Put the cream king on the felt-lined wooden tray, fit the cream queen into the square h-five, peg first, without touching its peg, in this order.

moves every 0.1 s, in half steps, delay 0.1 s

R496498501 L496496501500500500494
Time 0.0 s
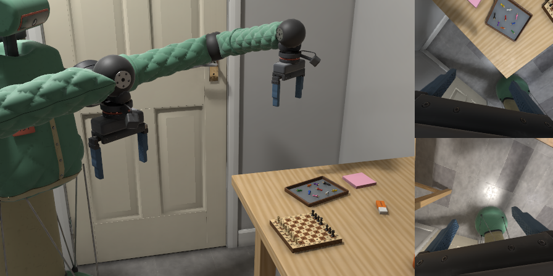C522 R449620494500600500429500430110e343584428 L563620615500600500429500430110e505595723

L495502485498502498500
L493512459498506498485
L488522431495510497500
R498498498 L487530409493512495490
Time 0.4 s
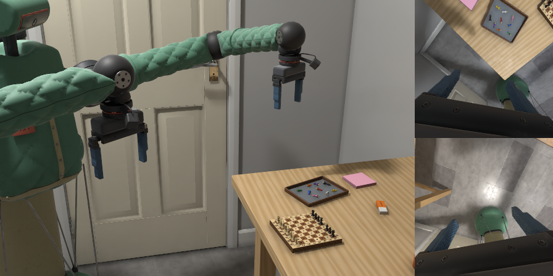C522 R449620494500600500429500430110e343584428 L562623607501600499426500433095e507592719

L485534399491512495500e530454440
L484534395491514495490e531452434
L484534395491514495500e532456428
L484536393491514493490e532462426
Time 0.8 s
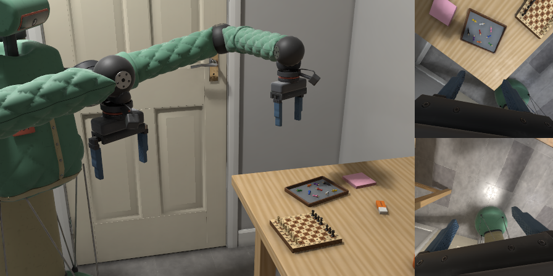C522 R449620493500600500429500430110e343584428 L560631585504600493420499440075e513583707

L484536395491514493500e533468419
L484536395491514495490e533474417
L484536393489516496500e532476412
L484534395489516496491e529478410
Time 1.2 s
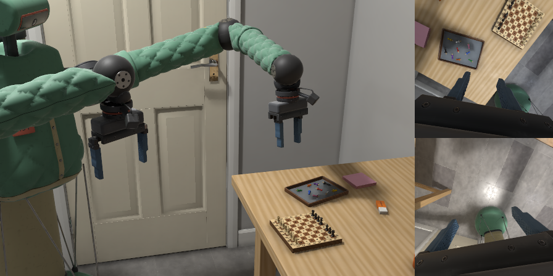C522 R449620493500600500429500430110e343584428 L557640562506599487414498449055e519577691

L484534395489514494500e528484404
L484534393491514493490e528492402
L484536393491514495500e525494398
L484536393491514495490e524498399
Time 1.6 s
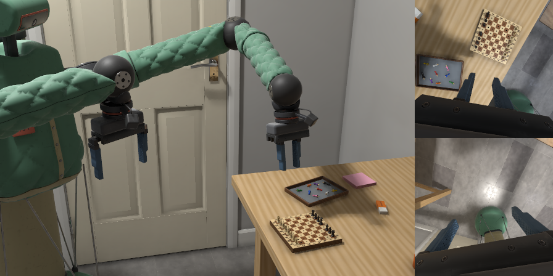C522 R449620493500600500429500430110e343584428 L555648540507598480409498458036e523574673

L484536393489514494500e521504397
L484534393489514494493e519510395
L486536403491514495500e516516402
L489540421493512495500e512518415
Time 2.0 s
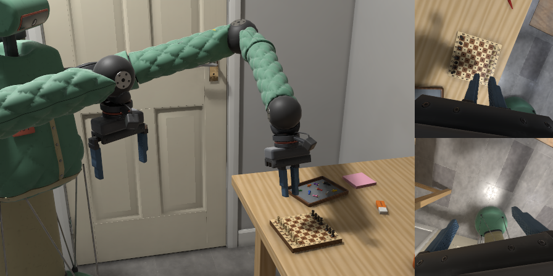C522 R449620493500600500429500430110e343583428 L552657518508596473405499468019e527574655

L491544447
L494542475495504497500
L497530492
R498496502 L498512500
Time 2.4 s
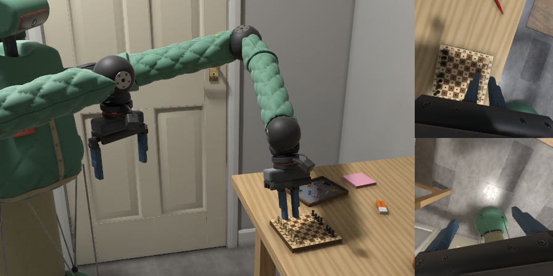C522 R449620493500600500429500430110e343583428 L551666510509595470404500472019e528578648

hold
L498496500
R496498499
hold
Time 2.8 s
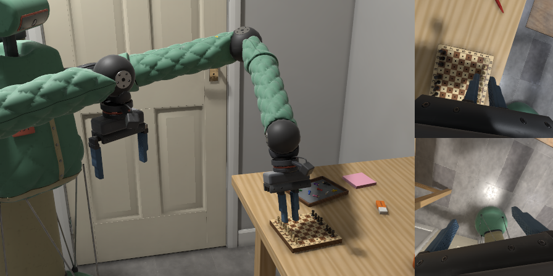C522 R449620493500600500429500430110e343583428 L551667510509595470404500472019e528578647

L498496500
hold
L496494501
L496492501
L496492501
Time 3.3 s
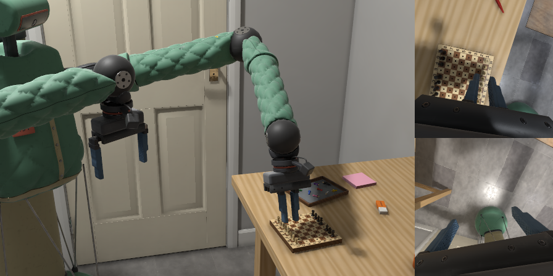C522 R449620493500600500429500430110e343583428 L551666510509595470404500472019e528578648

L496494501
hold
hold
L496510503500498500500
L495522507502498502500
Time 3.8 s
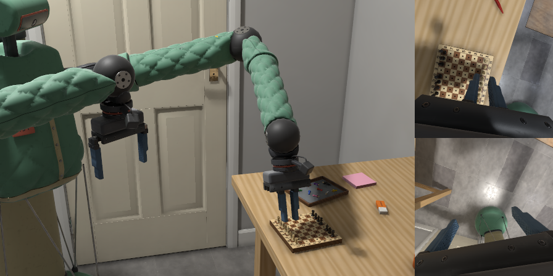C522 R449620493500600500429500430110e343583428 L551666510509595470404500472019e528578648

L495526507e503510481
L494522503500500500500e503508479
L496518501e505518481
L496516501e505518481
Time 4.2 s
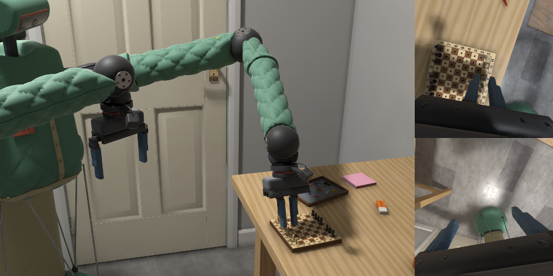C522 R449620493500600500429500430110e343583428 L550672511509595471404500471019e529580647

L498510500
hold
hold
L496496501500500500481
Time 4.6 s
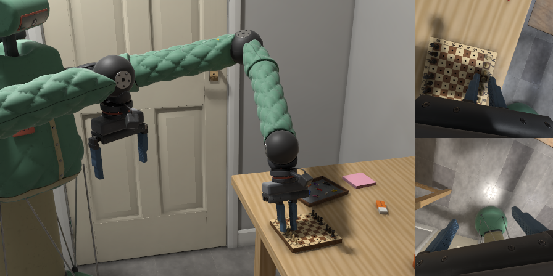C522 R449620493500600500429500430110e343583428 L550674511509595471404500471019e529580647

hold
hold
hold
L498496500
hold
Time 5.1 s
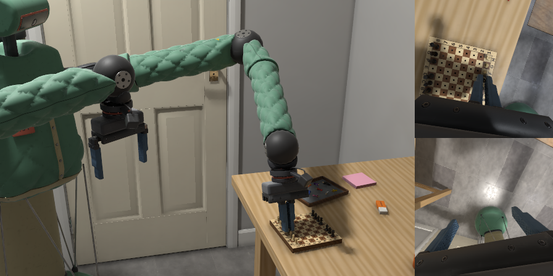C522 R449620493500600500429500430110e343583428 L550675511508595471404499471006e529580647

hold
hold
L498486500
L498474500
L498460500
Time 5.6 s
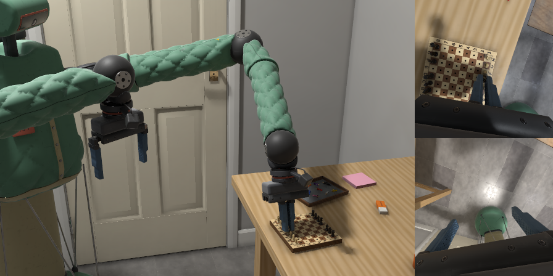C522 R449620493500600500429500430110e343583428 L550673511508595471404499471006e529580647

L499452506502500500500
L513454526513500504500e496486490
L526466548523500506500e498488486
L537484563530500509500e499494482
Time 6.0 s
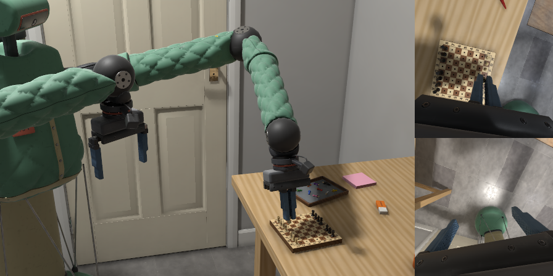C522 R449620493500600500429500430110e343583428 L552665515507597476404500471006e528576649

L543498572534500510500e505514481
L543502572536500510500e509532478
L543502576536500510500e508524472
L543502576536500510500e503510469
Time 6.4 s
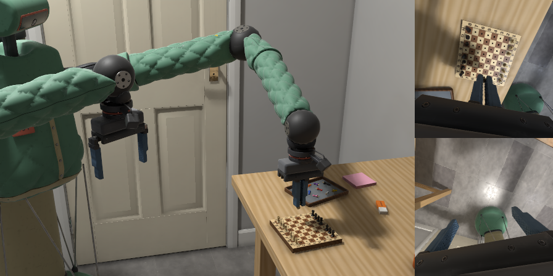C522 R449620493500600500429500430110e343584428 L562664530499600500404499471006e528579649

L543498574536500508500e505518469
L543498574538500508500e508534466
L543500574536500510500e508530462
L545502576536500510500e505518457
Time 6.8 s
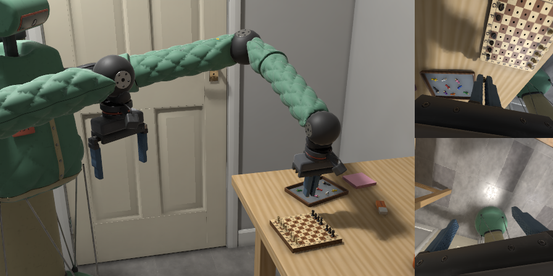C522 R449620493500600500429500430110e343583428 L571665545492596525404500471006e529582646

L545500576536500510500e502508451
L543498572536500508500
L543494572536500508500
L543496574538502510500
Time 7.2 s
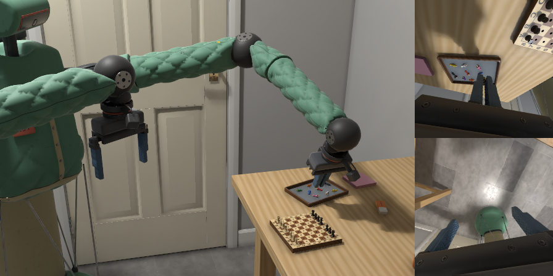C522 R449620493500600500429500430110e343583428 L581665561485586548404500471006e529583641

L543498572536502510500e503522443
L537506563532500509500e502524441
L532514556527500506500
L520526533519502503500
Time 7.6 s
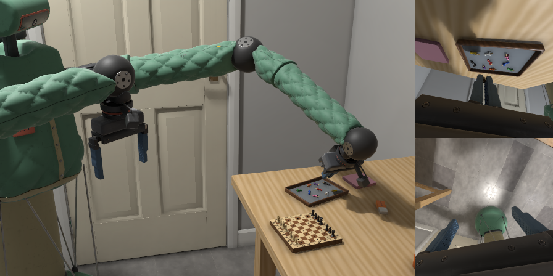C522 R449620493500600500429500430110e343583428 L590666575479571567404499470006e530586635

L507530515
L498520502
L498506500
hold
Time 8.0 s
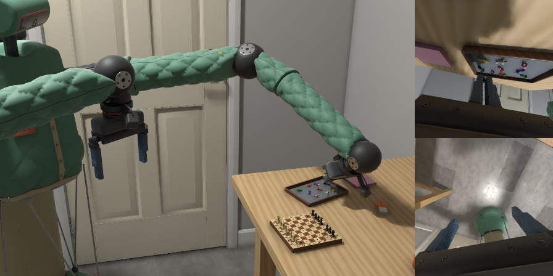C522 R449620493500600500429500430110e343583428 L592672578479567571404500471006e530589633

hold
hold
L496510501
L496524501
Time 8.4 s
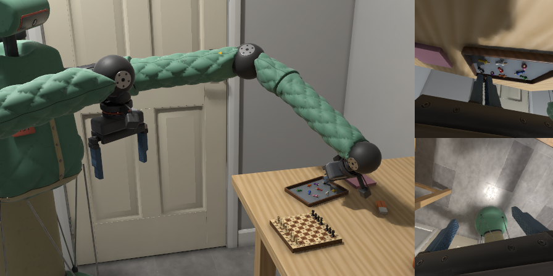C522 R449620493500600500429500430110e343583428 L592673578479567571404500471006e530589633

L496526501
L496516501500500500510
L496504501500500500507
hold
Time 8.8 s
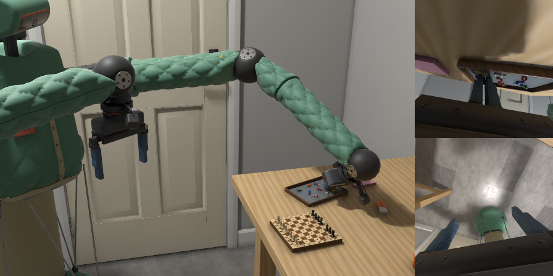C522 R449620493500600500429500430110e343583428 L592678578479567571404500471016e531592632

hold
hold
hold
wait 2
L496470499e496496478
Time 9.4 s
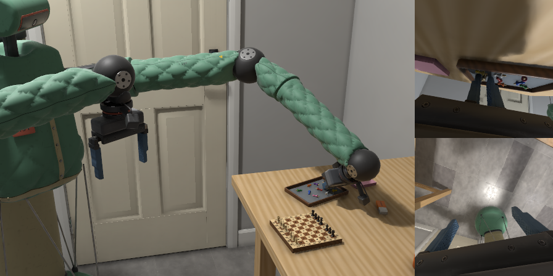C522 R449620493500600500429500430110e343583428 L592678578479567571404500471013e531592632

L493446495498500498500e497482482
L480432475489500496500
L464438453483500495500
L450460431474500492500e497484494
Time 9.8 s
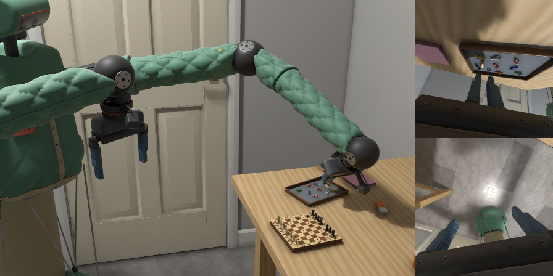C522 R449620493500600500429500430110e343583428 L588666573480572567404500472013e530585635

L439482415468498491503e499492492
L434492408466498492500e499498492
L436494409466500492500e499500492
L436492407466500490500e500504490
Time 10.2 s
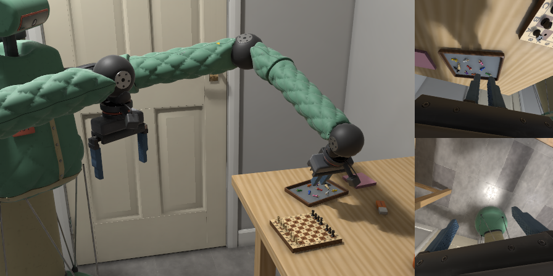C522 R449620493500600500429500430110e343584428 L575664554486586548404500471016e529581638

L434490408464498490500e501504492
L433490406464498490500e500504488
L436490407464500490500e501506484
L435490405466500490503e501508482
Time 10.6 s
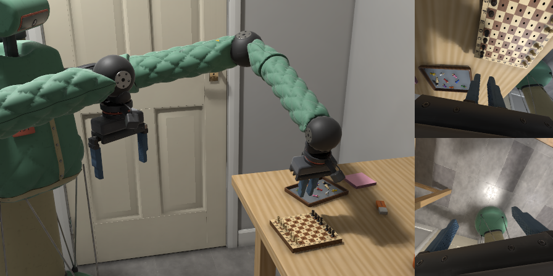C522 R449620493500600500429500430110e343584428 L562663534493597525404501471016e529580639

L436492409466500492500e502510477
L441502417468500491500e502512477
L452512433474500492500e502516477
L471526460483500497500e504524477
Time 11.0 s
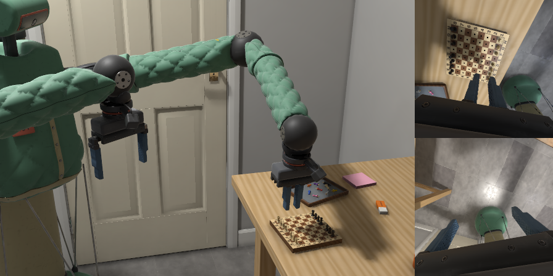C522 R449620493500600500429500430110e343583428 L551663517500600504404501471019e529580638

L487534484
L495526497
hold
hold
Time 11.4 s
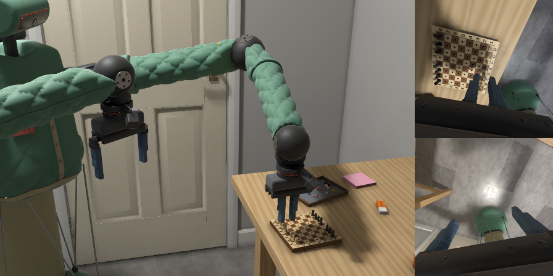C522 R449620493500600500429500430110e343583428 L549669515500600500404500471019e529583637

hold
hold
L498512500
L498526500
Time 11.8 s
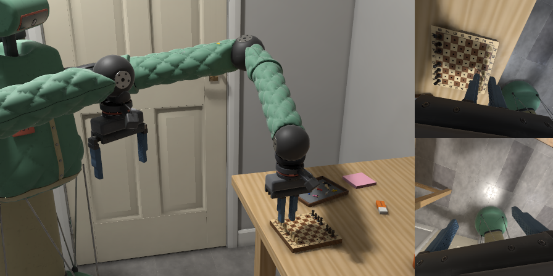C522 R449620493500600500429500430110e343583428 L549670515500600500404500471019e529583637

L498530502
L498526500
L498516500
hold
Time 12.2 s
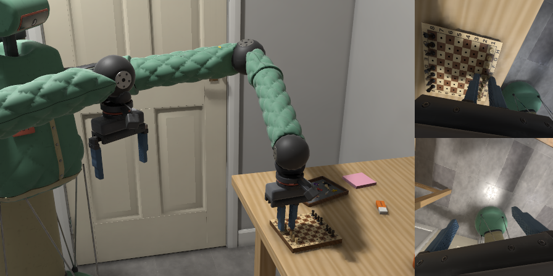C522 R449620493500600500429500430110e343583428 L549676515500600500404500471019e530586636

hold
L496494501500500498481
hold
hold
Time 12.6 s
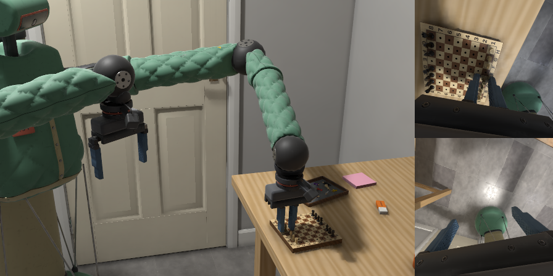C522 R449620493500600500429500430110e343583428 L549676515500600500404500471006e530586636

hold
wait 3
L498490500
L498482500e499500482
L498470500e498492486
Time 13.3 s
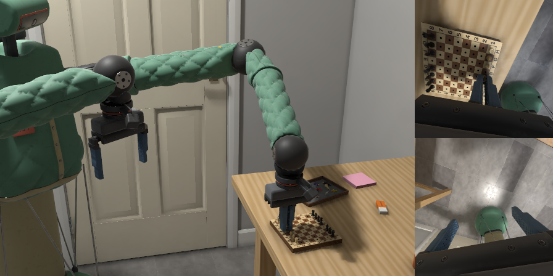C522 R449620493500600500429500430110e343583428 L549674515500600500404500471006e530585636

L504466497e497494484
L524470486e499502468
L548480474e498508452
L563488465e498514438
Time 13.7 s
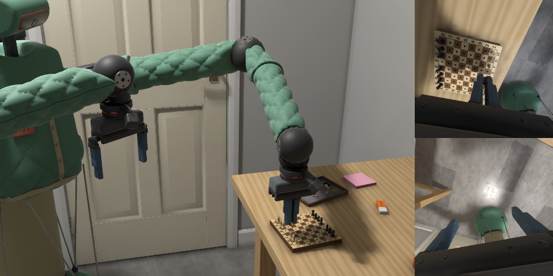C522 R449620494500600500429500430110e343583428 L555669512500600500404500471006e529584633

L565496465e497522434
L556506470e498526438
L541514479e497526448
L520516488
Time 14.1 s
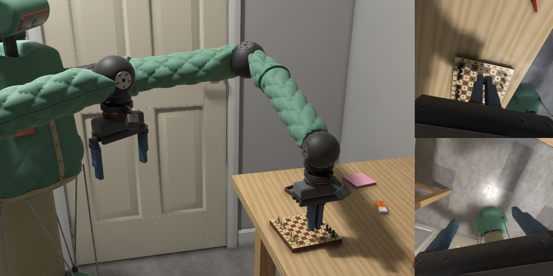C522 R449620493500600500429500430110e343583428 L567671505500600500404500471006e529586624

L506516497
L498508500
L496502501
hold
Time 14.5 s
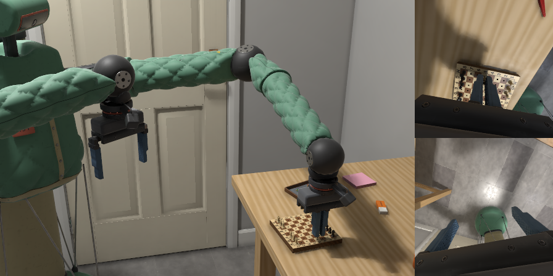C522 R449620493500600500429500430110e343583428 L568674505500600500404500471006e529588623

hold
hold
L498498500
L498500498
L496502499
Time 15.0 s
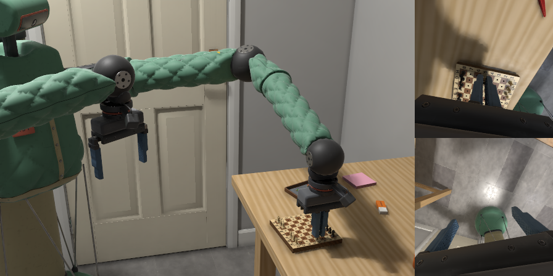C522 R449620493500600500429500430110e343583428 L568674505500600500404500471006e529588623

L496504501
L498504500
L498504500
hold
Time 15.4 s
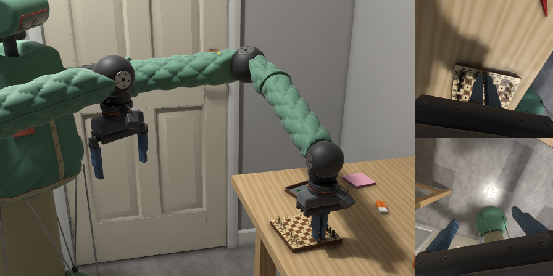C522 R449620493500600500429500430110e343583428 L568676505500600500404500471006e529589622

hold
hold
hold
L498498500500500500516
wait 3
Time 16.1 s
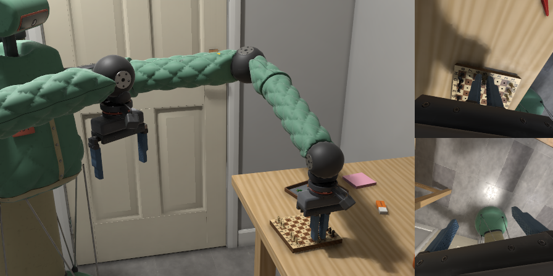C522 R449620493500600500429500430110e343583428 L568676505500600500404500471022e529589622

hold
hold
L496482501
L496460501
L498436500e495484485
